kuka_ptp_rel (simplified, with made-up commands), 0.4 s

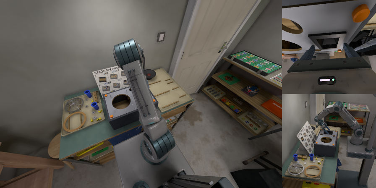R joints -6 39 -24 99 4 86 161, 430 -98 1033, -67 2 -74, -2 -100 -1, 98. Torso joints 592. Base. Camera -7 118 1598, 58 -27 -77, -42 -91 0

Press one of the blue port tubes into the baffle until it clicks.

PTP_REL {A1 -0.28, A2 -1.61, A3 -0.48, A4 -0.42, A5 -0.54, A6 1.95, A7 -0.05}
